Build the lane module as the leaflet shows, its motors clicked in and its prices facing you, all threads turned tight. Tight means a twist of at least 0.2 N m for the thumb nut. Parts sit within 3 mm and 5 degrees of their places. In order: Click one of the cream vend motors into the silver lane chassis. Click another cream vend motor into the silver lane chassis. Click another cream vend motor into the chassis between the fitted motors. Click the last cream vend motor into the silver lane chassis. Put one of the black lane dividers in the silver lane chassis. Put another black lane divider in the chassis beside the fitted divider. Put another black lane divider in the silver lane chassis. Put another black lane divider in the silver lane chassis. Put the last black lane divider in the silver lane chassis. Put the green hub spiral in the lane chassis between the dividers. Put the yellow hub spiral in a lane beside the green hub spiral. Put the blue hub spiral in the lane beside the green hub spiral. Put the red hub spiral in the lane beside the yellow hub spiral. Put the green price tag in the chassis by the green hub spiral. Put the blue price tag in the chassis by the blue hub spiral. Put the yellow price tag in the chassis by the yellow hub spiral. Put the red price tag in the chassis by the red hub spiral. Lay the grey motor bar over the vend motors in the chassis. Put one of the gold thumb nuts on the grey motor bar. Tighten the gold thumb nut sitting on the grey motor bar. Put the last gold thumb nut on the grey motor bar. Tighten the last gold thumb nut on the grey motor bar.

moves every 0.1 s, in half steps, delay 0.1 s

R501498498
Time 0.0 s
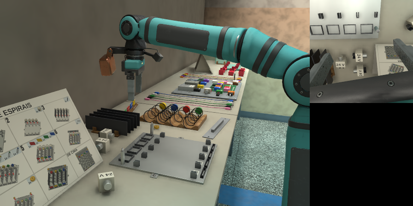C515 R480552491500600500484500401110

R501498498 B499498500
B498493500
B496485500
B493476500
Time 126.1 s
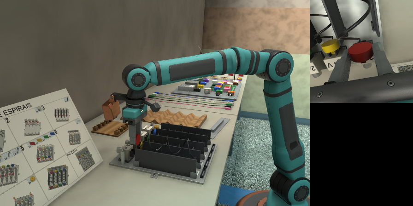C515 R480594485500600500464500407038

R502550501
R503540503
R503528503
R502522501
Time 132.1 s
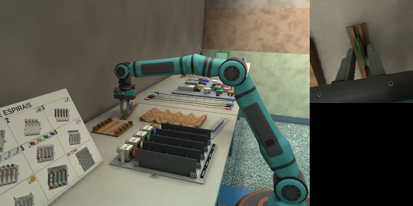C515 R459608613500600500401500517022

hold
hold
hold
R501498498501500498478
hold
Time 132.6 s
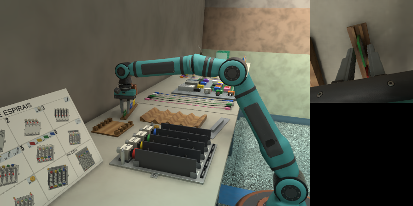C515 R459608613500600500401500517022

hold
hold
R503480497
R507452492
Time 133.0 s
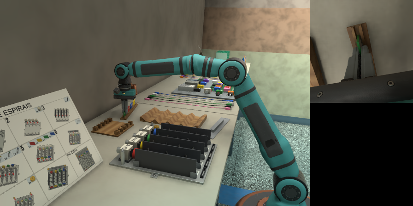C515 R459608613501600500401501517003

R521426474
R543416446499502502500
R562424422500504500500
R577436406500504500500
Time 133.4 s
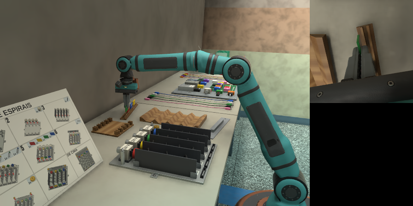C515 R463597608500600500402500518003

R581450401500504500500
R585460398
R585462398500504500500
R585462397500504500500
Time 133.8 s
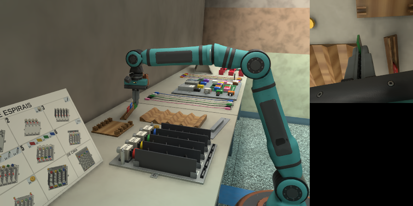C515 R477589591500600500402500520003

R585462398498504499500
R585462398498504499500
R585464398498504499500
R585464398500506500500
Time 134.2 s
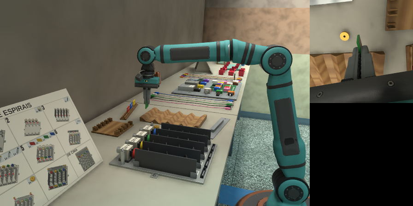C515 R491583573500600500403500523003

R585464397
R585462398500506500500
R585464398
R585466398498506499500
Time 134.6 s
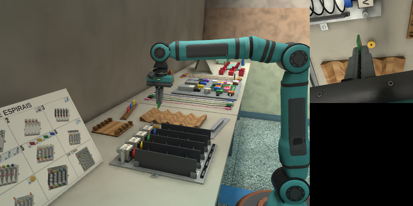C515 R505577555500600501403499526003

R585470397
R587472397498504499500
R585478397498504499500
R587484397498506499500
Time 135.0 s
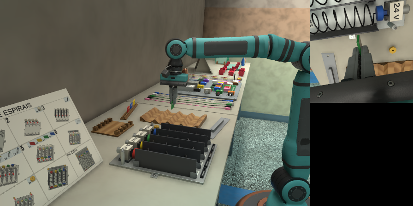C515 R520572537500600500404500528003

R585492397
R588500395498504499500
R585512397498504499500
R585526398
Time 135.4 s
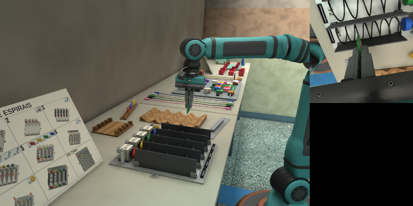C515 R534571519500600500405500531003

R580546405500504500500
R572568413501504498500
R560590427
R547608443498504499500
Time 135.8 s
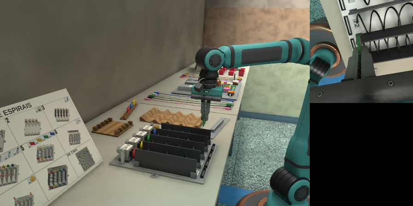C515 R547580502500600501406500534003

R532610463
R519602480
R508574490498502499500
R503540497
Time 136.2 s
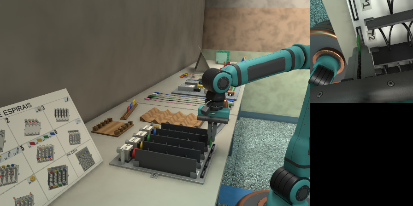C515 R552599496500600500406500535003

R503512499
hold
hold
hold
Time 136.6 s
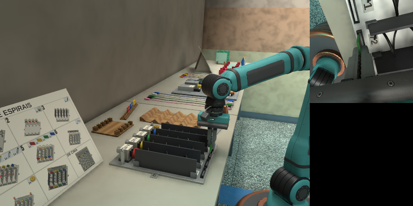C515 R552602496500600500407501536003

hold
hold
R501498503
hold
R503498503
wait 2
R502498501
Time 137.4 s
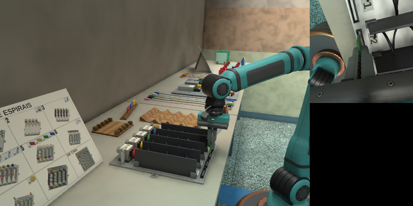C515 R553602496500600500407501536003

R500500500
R500506500
R500514500
R502520501502500501500
R502522501
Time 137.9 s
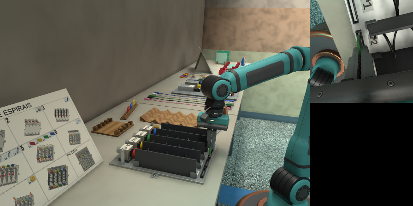C515 R552604496501600500407501536003

R502520501
R502518501
R502512501
hold
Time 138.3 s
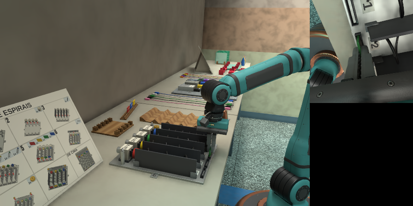C515 R552608496500600501407500536003

hold
R502500501500500500513
hold
hold
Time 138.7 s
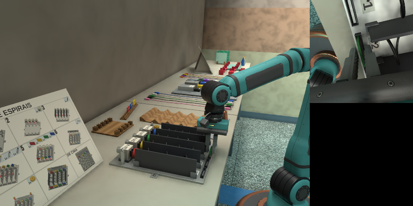C515 R552608496500600500407500536016

hold
R502492501
R502466501
R501432503500498500500
R495400511
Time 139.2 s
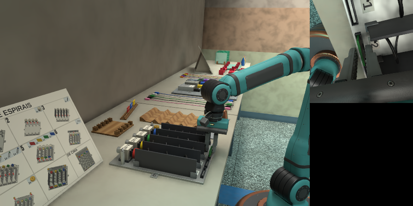C515 R552606496500600500407500536016

R488382523
R476380542500498500500
R468386558500496500500
R456404577
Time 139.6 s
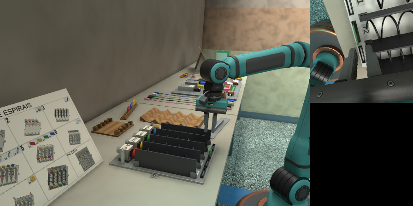C515 R550586501500600500406500535016

R448422591500496500500
R441442603
R438456611500496500500
R434470615
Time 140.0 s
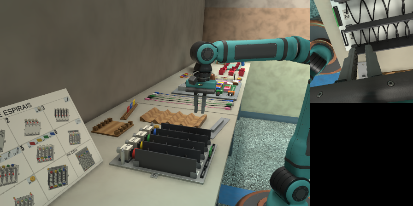C515 R541573516500600500405500532016

R432482619502496501500
R432492619502496501500
R432500619502496501500
R432506619502496501500
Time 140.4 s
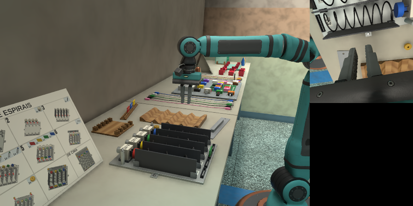C515 R529570536501600500405501530016

R432510619502496501506
R433516617502496501500
R433518617502496501500
R435522618502496501500
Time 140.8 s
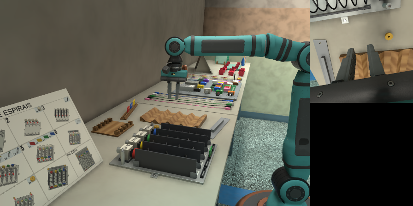C515 R518572556501600500404501528022

R433524617502496501500
R434528615502496501500
R434528615500496500500
R434528615499496502500
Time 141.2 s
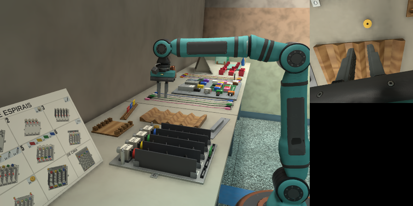C515 R506576577501600500403501525022

R434528615501496503500
R434528614502496501500
R436526614502496501500
R434526614502496501500
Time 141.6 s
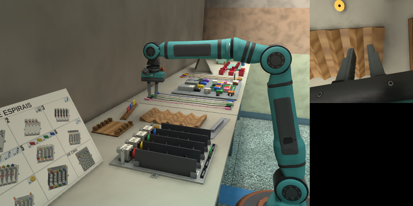C515 R495581597500600500403500523022

R434526614502496501500
R435526612
R435528612500496500500
R435526612
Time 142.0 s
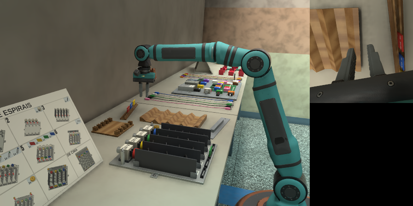C515 R485585614500600500402500521022

R435526612
R435526612502498501500
R437530608502496501500
R447534593
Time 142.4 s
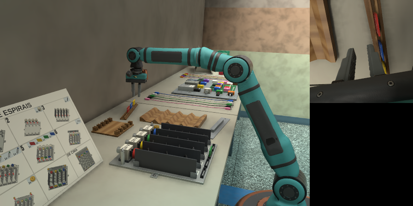C515 R472591637501600500402501519022

R459536570
R478524538
R491510516
hold
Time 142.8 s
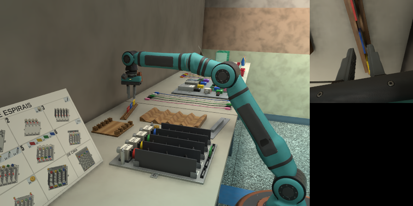C515 R465597649501600500402501518022

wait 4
R502496496
R502496494
hold
R502496496
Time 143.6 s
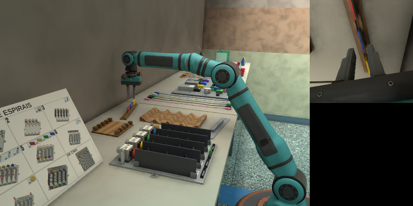C515 R465597649500600500402500518022

hold
hold
R501516498
R501534498500498500500
R501548498
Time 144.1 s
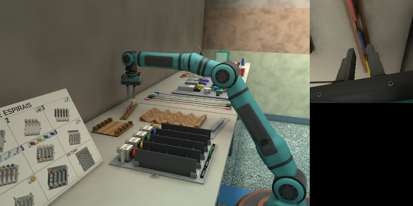C515 R465597649500600500402500518022

R501546498
R501538498
R503530497
R503518497
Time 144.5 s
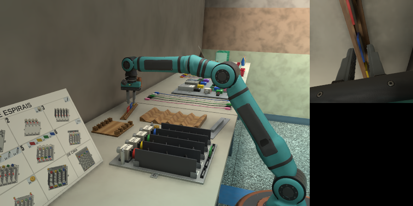C515 R465606649500600500401500517022

hold
hold
R501498498
hold
hold
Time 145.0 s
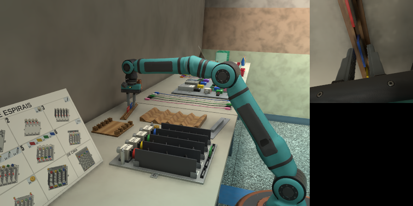C515 R465608649500600500401500517022

hold
R501496498500500500478
hold
hold
hold
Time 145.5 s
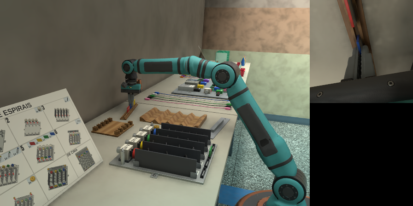C515 R465608649500600500401500517003

R504480495
R508450490
R520424472
R540416443501502503500
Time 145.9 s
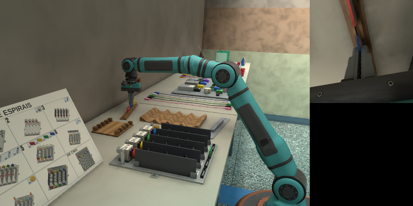C515 R465606648501600500401501517003

R560426416
R573440400500504500500
R578452394
R577462391498504499500
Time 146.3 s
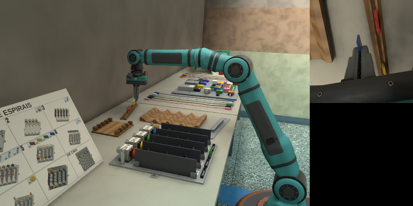C515 R474593636499600501402499518003

R578464389500504500500
R579464390500504500500
R579466390500504500500
R579466390
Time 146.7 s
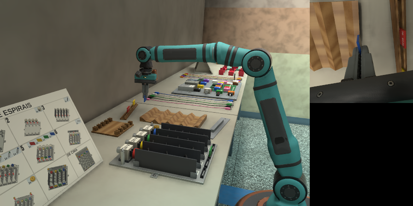C515 R486587617500600500402499521003

R579466390498504499500
R579464390498504499500
R579464390500506500500
R579464390
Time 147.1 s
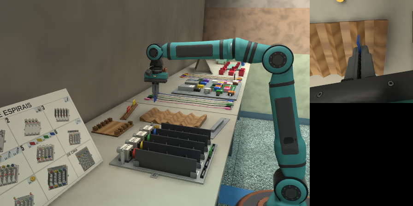C515 R500582598500600500403500523003

R578466389500504500500
R578466389498504499500
R578468389498506499500
R579470390
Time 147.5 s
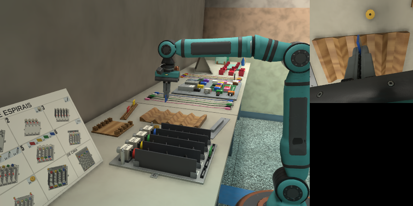C515 R513576579499600501403499525003

R581474391498504499500
R581478391498504499500
R579482390498504499500
R580488388500504500500
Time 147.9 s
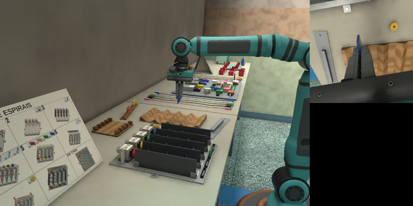C515 R528572558500600500404500529003

R580496388500504500500
R580504388500504500500
R579514390498504499500
R579528392498504499500
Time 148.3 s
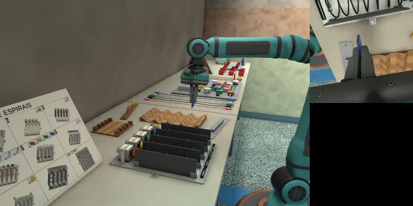C515 R541572538499600501405499531003

R575546396498504499500
R569566405498504499500
R558586420
R545604436498504499500
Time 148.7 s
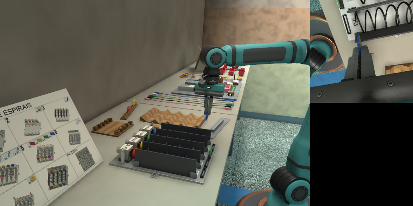C515 R554580520500600501406499534003

R531610456
R517602474
R511574489
R506540496
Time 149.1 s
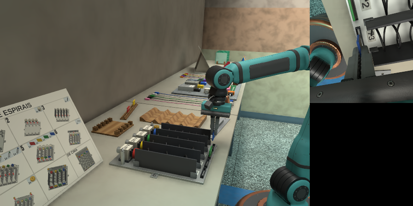C515 R558599513500600500406500535003

hold
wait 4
R501500503
hold
hold
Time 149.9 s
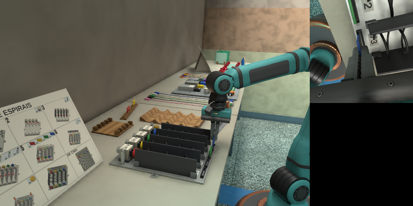C515 R559602513500600500406500535003

hold
R502506501
R500516500500502500500
R500522500
R500522500
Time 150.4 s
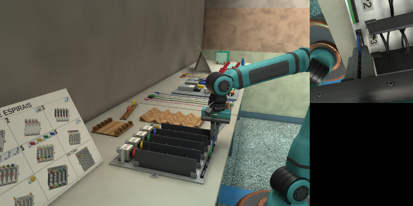C515 R559603513500600500406500535003

R502520501
R502518501
R502514501
hold
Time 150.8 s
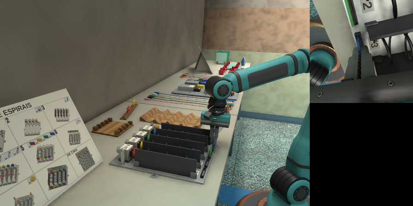C515 R559607513500600500407500536003

hold
R502500501500500500513
hold
hold
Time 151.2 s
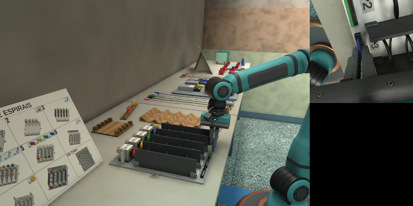C515 R559608513500600500407500536015

R503498499
R503492499
R502466501
R498432504500498500500
R495398511
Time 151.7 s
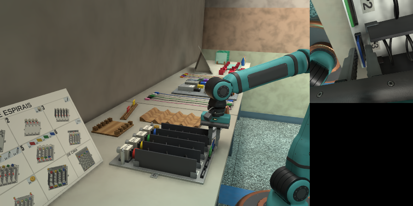C515 R559607513500600500407500536016

R488380523
R476378542500498500500
R465388559500498500500
R453406578500496500500
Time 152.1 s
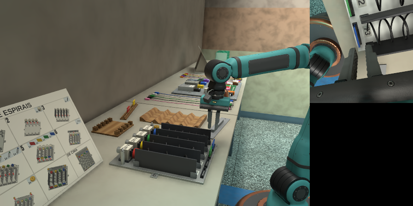C515 R557588516500600500406500535016

R445422592500496500500
R438440604500496500500
R435456612502496501500
R432472615
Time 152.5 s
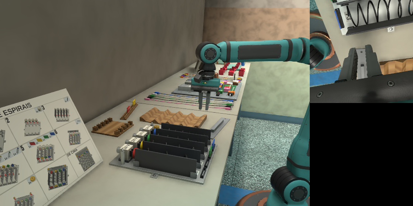C515 R548574531500600499405500533016

R431482617502496501500
R430492618
R429500620502496501500
R429506620502496501500
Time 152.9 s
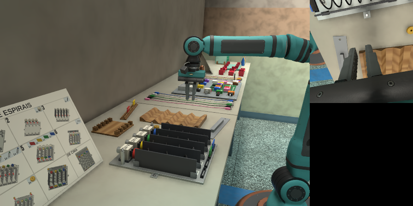C515 R536570551500600499405500530016

R430510618502496501506
R430516618502496501500
R431520617502496501500
R431522617502496501500
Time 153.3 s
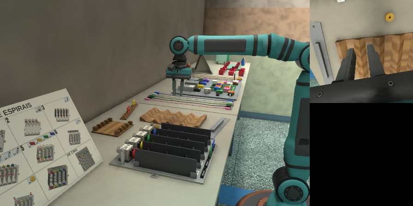C515 R524571571500600500404500528022

R431524617500496500500
R431526617500496500500
R431528617502496501500
R432528615502496501500
